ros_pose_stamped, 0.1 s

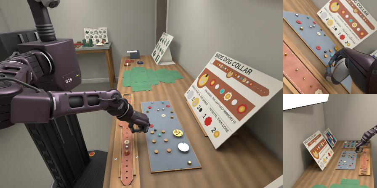R 498 -124 925, 0 0 -100, 85 52 1, 2, tips 15 28 91, 16 49 92, 6 36 58, -8 35 51, -18 34 46. Camera 642 -545 1339, -26 84 -48, 96 28 -4
pose: {position: {x: 0.4982, y: -0.1243, z: 0.9252}, orientation: {x: 0.490, y: 0.872, z: 0.002, w: 0.001}}
gripper: {position: 0.0025}
thumb: {thumb_x: 0.0146, thumb_y: 0.0276, thumb_z: 0.0908}
index: {index_x: 0.0158, index_y: 0.0489, index_z: 0.0921}
middle: {middle_x: 0.0055, middle_y: 0.0365, middle_z: 0.0579}
ring: {ring_x: -0.0083, ring_y: 0.0348, ring_z: 0.0511}
little: {little_x: -0.0179, little_y: 0.0340, little_z: 0.0462}

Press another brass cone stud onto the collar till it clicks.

pose: {position: {x: 0.4673, y: -0.1565, z: 0.9188}, orientation: {x: 0.489, y: 0.872, z: -0.001, w: -0.002}}
gripper: {position: 0.0000}
thumb: {thumb_x: 0.0154, thumb_y: 0.0306, thumb_z: 0.0898}
index: {index_x: 0.0161, index_y: 0.0461, index_z: 0.0908}
middle: {middle_x: 0.0055, middle_y: 0.0365, middle_z: 0.0586}
ring: {ring_x: -0.0084, ring_y: 0.0349, ring_z: 0.0509}
little: {little_x: -0.0176, little_y: 0.0338, little_z: 0.0468}
